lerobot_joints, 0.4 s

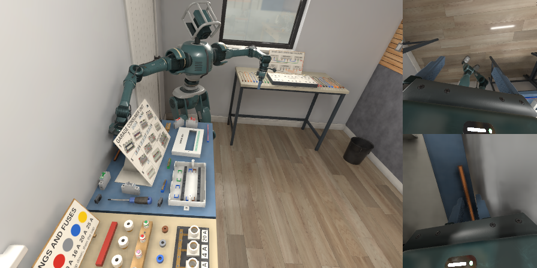R joints 87 84 -117 50 -85 58 8, 304 -780 55, -1 -27 -96, -64 -74 22, 28. L joints 92 78 -87 113 -88 95 -115, 388 377 198, 0 1 -100, 51 -86 -1, 110. Torso joints 453. Base. Camera 1320 -1066 847, -60 55 -58, 64 77 6
{"right_j1.pos": 86.7, "right_j2.pos": 84.0, "right_j3.pos": -117.2, "right_j4.pos": 49.9, "right_j5.pos": -84.5, "right_j6.pos": 58.3, "right_j7.pos": 8.3, "right_grip.pos": 25, "left_j1.pos": 92.0, "left_j2.pos": 78.5, "left_j3.pos": -87.1, "left_j4.pos": 112.9, "left_j5.pos": -88.0, "left_j6.pos": 94.7, "left_j7.pos": -115.1, "left_grip.pos": 100, "t1.pos": 453.4, "forward.pos": 0.0, "left.pos": 0.0, "turn_left.pos": 0.0}

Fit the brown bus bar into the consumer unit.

{"right_j1.pos": 84.0, "right_j2.pos": 82.9, "right_j3.pos": -118.0, "right_j4.pos": 48.8, "right_j5.pos": -82.0, "right_j6.pos": 55.9, "right_j7.pos": 8.0, "right_grip.pos": 25, "left_j1.pos": 92.0, "left_j2.pos": 78.5, "left_j3.pos": -87.1, "left_j4.pos": 112.9, "left_j5.pos": -88.0, "left_j6.pos": 94.7, "left_j7.pos": -115.1, "left_grip.pos": 100, "t1.pos": 453.4, "forward.pos": 0.1, "left.pos": 0.1, "turn_left.pos": 0.0}
